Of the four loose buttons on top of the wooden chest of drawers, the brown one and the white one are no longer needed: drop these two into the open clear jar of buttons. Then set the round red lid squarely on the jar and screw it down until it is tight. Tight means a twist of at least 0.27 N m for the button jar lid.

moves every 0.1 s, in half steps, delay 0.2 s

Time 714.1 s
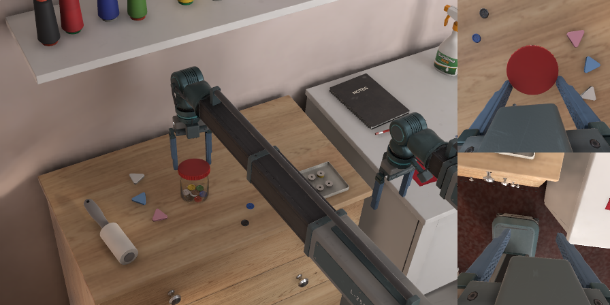C543 R602843567500600501587500550080e615780545 L475842592505598480403500474077e487780583

R501506498 L501504498
R501504498 L501504498
R501502498 L501502498
R501500498 L500500500
hold
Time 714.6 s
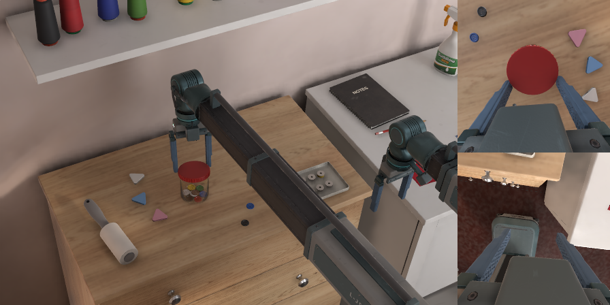C543 R602845567500600501587500550080e615782544 L475844592505598480403500474077e487782583

hold
hold
L503496495
L505496491
L504496489
L504496489
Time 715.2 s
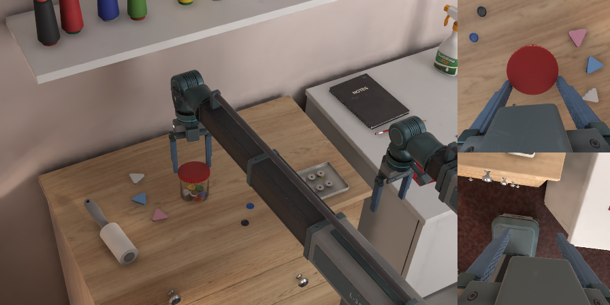C543 R602845567500600501587500550080e615782544 L476844591505598480403500474077e487782583

L504498489502498501500
L503498490504498500500
L502500492508500502500
L503500495511500504500
L502500497514500504500
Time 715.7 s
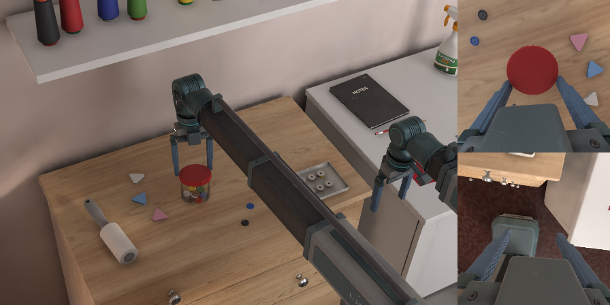C543 R602845567500600501587500550080e615782544 L476844589505598483404500473077e488782580

L502500497514500504500
L502500497514500504500
L502498497514500504500
L502498497512500503500
L502496497508500502500
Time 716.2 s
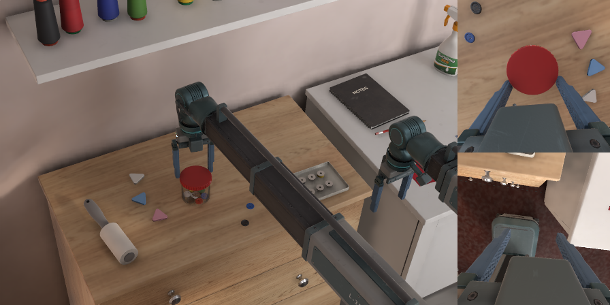C543 R602845567500600501587500550080e615782544 L477845589501600495404500473077e490782572

L501496498503500502500
L501496498502500501500
hold
L501496498
hold
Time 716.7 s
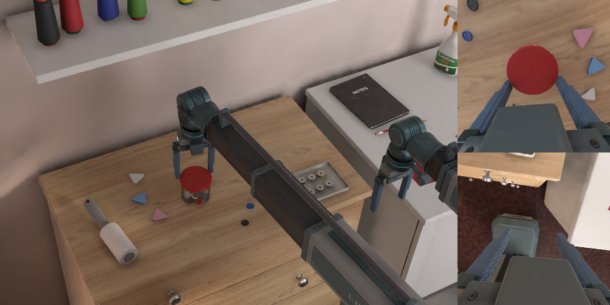C543 R602845567500600501587500550080e615782544 L477845588500600501404500473077e492782567

hold
L501496498500500500510
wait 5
L501496503
L500496504
L500496504
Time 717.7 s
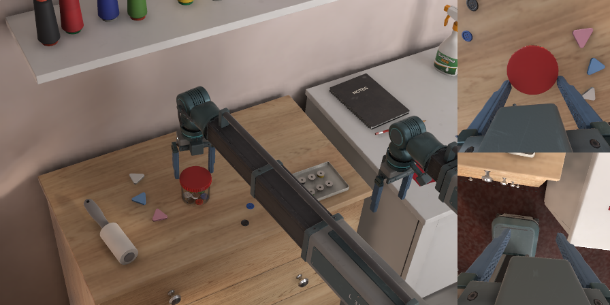C543 R602845567500600501587500550080e615782544 L477845588500600500404500473080e492782567

L501496503
hold
hold
hold
R501494498 L501492498
R501484498e499486502 L501484498e498486499
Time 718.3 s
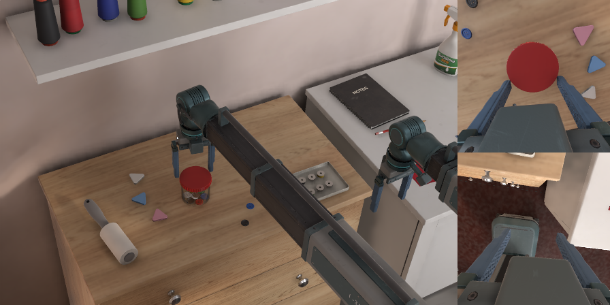C543 R602845567500600501587500550080e615782544 L476845590500600500404500473080e491782568

R501476498e499478502 L501474498e498478499
R501478498e499480502 L501476498e498480499
hold
hold
hold
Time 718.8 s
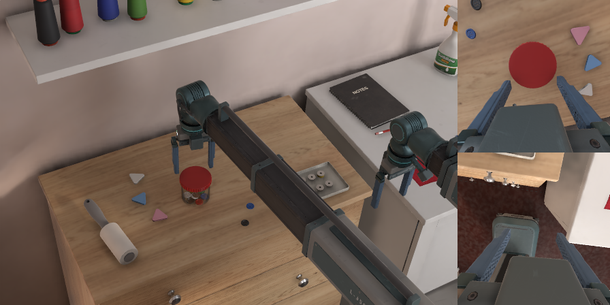C543 R602841567500600501587500550080e615779544 L476841590500600501404500473080e491779568

hold
L508496475500500500478
L513496454
L510496464
L504496486
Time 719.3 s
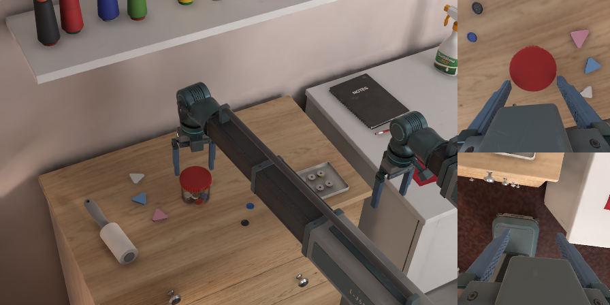C543 R602842567500600501587500550080e615779544 L477842586500600500404500473080e492779567

hold
hold
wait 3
R503500499 L501498498
R503502499 L501500498
R501504498 L501502498
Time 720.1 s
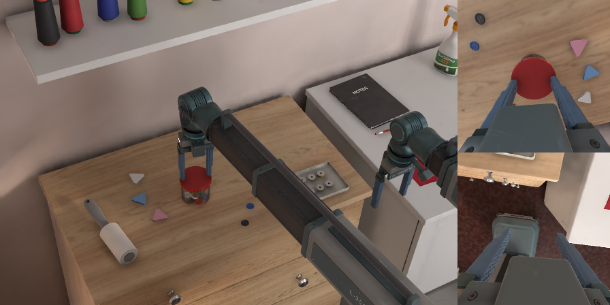C543 R602842567500600501587500550080e615779544 L478842583500600500404500473058e493779562

R501504498 L501504498
R501506498 L501504498
R501506498 L501506498
R500508500 L500508500
R499498502e500498500 L500500500e500498500
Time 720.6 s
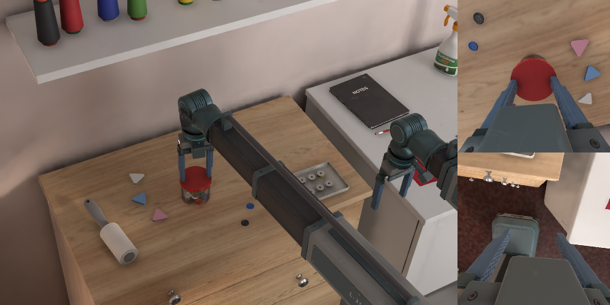C543 R603843567500600501587500550080e615780545 L478843583500600501404500473058e493780562

R496500502e500498500 L497502501
hold
L497502501500500500500
hold
L497502501500504500500
L497502501500522500500
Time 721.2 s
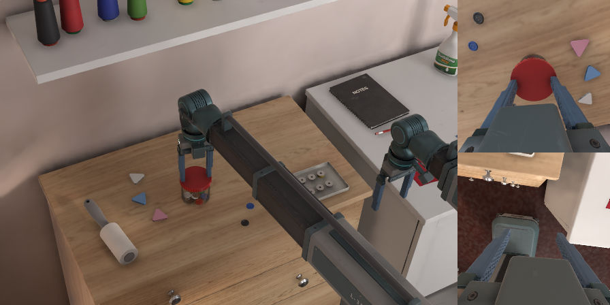C543 R603843566500600501587500550080e615781544 L478843583500600501404500473058e492781563

L497502501500546500500
L497502501499574502500
L497502501499596502500
L497502501499608502500
L497502501501608503500
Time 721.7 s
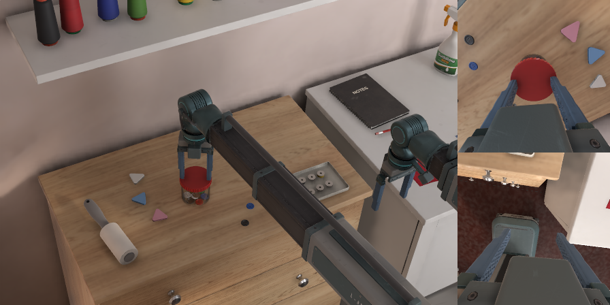C543 R603843566500600501587500550080e615781545 L478843583500600501401500515058e492781563

L497502501501610503500
L497500501501608503500
L497500501501608503500
L497500501501608503500
L497500501501610503500
